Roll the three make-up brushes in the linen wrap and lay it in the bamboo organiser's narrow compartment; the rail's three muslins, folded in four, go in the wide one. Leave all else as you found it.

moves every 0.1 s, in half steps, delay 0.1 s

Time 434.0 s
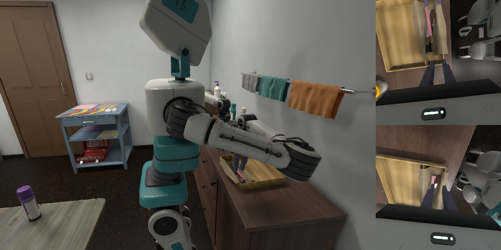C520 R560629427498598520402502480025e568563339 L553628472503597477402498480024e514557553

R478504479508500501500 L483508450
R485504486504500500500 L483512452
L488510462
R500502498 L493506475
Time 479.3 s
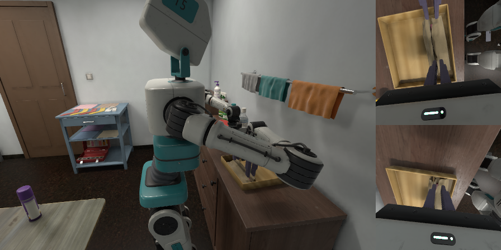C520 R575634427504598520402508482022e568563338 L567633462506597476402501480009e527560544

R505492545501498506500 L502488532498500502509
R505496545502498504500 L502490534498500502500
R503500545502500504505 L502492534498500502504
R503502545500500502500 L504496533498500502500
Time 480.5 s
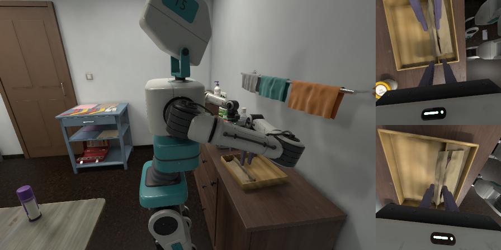C520 R577635449497598521402502480030e572566361 L569630480504596471402498480026e515557553

hold
R501500508 L499500510500500500503
R500500516496500500503 L498500522500500500505
R499500524494500499500 L496498532
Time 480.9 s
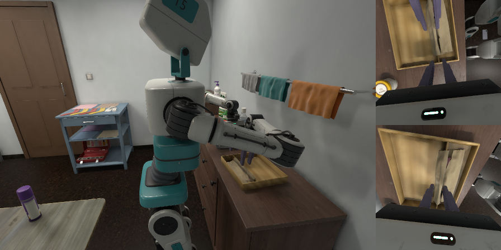C520 R577635451498598519402501480030e573565363 L569630482504596472402498480026e513556554

R499500528494500499506 L496498534500500500507
R497500528492500499500 L498498536
R497500528492500499500 L498498538
R497500528494500499500 L496498538
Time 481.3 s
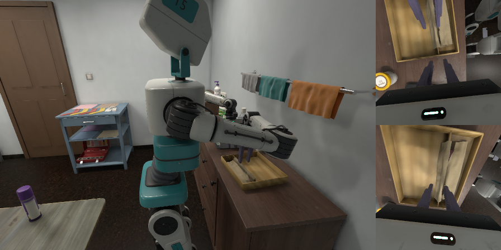C520 R576635457498599514402501480036e573564373 L568630490504596471402498480033e508555556

R497500528494500499504 L496498536
R497504526494500497500 L497500526
R497510524496500498500 L498500518500500500503
R498518518498500500500
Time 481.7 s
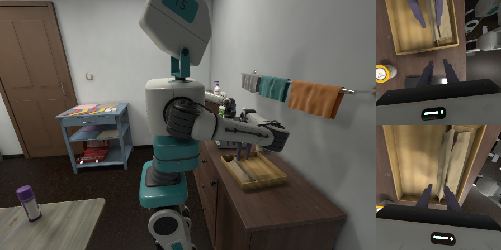C520 R576636463499600510402501480040e571564382 L567630496504596471402498480033e504554558

R499524508
R500522502
R502514500 L500500500
R500506502
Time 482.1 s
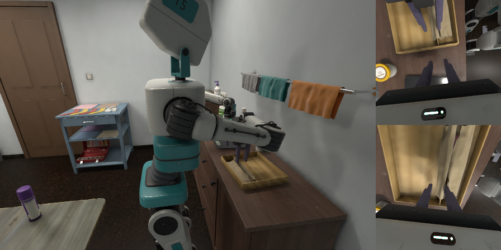C520 R576640464498600509402500480040e570566383 L567630496504596471402498480036e503554558

R500502502
R500500500
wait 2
R500502500
R500506500
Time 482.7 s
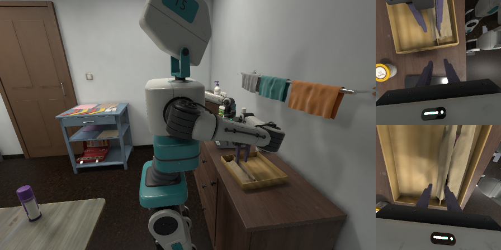C520 R576640464499600509402500480040e570566384 L567630496504596471402498480036e503554558

R500510500
R500510500
R500510500
R500512500
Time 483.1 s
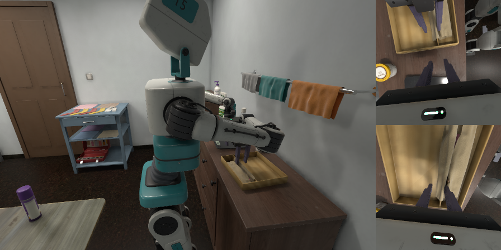C520 R576642464499600509402500480040e570567384 L567630497504596471402498480036e503554558

R500512500
R500510500
R500508500
R500506500
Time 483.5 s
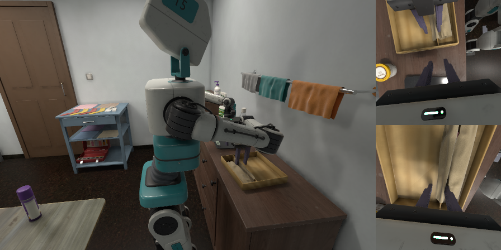C520 R576645464498600509402500480040e569568384 L567630497504596471402498480036e503554558

hold
hold
hold
R496500500
R492500499
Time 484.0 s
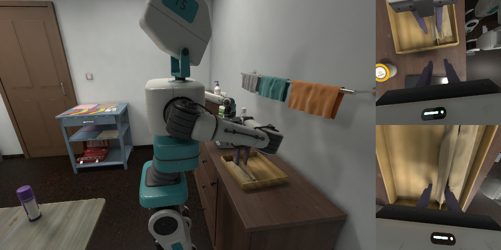C520 R576645464499600509402500480040e569568384 L567630497504596471402498480036e503554558

R490500497
R488500497
R490500497
R494500499
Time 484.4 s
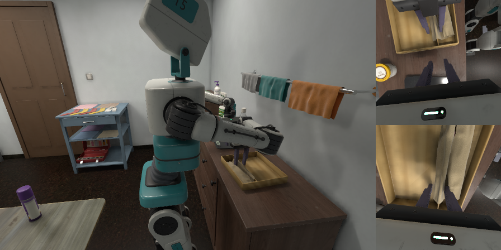C520 R573645464499600509402501480040e569568383 L567630496504596471402498480036e503554558

R502494500
R510486501
R512478499 L501500494
R509472495 L501500488
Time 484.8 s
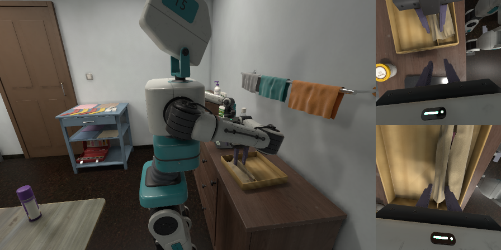C520 R574643464499600509402501480040e570567383 L567630496504596471402498480036e504554558

R507472489 L504502484
R506474483 L504502482
R507480477 L504502480
R507486471 L504502480500500500503
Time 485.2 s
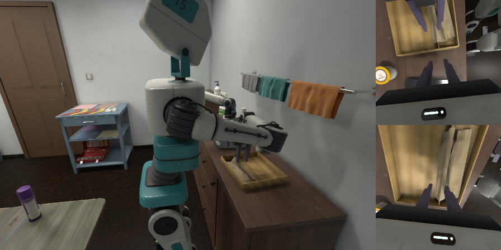C520 R576637461499600510402501480040e572564379 L568630493504596471402498480036e506555557

R508494469 L504502480
R508500469 L504500480
R508502469498500500500 L504500480e517496494
R507504471 L504500480
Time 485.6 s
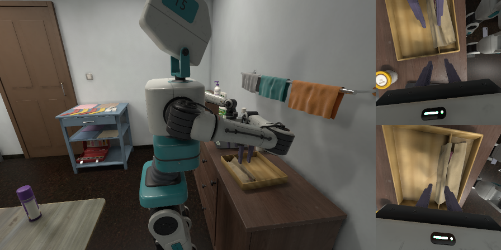C520 R577636454499600509402501480040e573564372 L569630488504596472402498480039e510555555

R507504477 L502500484
R504502484 L501502492
R501502494 L500502496
hold
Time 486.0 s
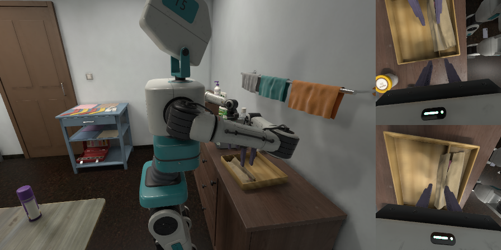C520 R579637449499600509402501480040e573564369 L569630486504596472402498480039e512556555

hold
hold
R500502498
R502506498
R502510500
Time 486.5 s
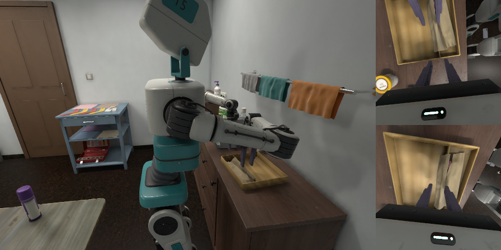C520 R579637449499600509402501480040e573564369 L569630485504596471402498480039e512556555

R500510500
R500510500
R500512498
R500512500
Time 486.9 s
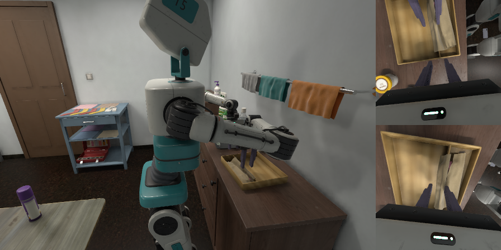C520 R579639449499600509402501480040e573565369 L569630485504596471402498480039e512556555

R502512500
R500510500
R500510500
R500512500
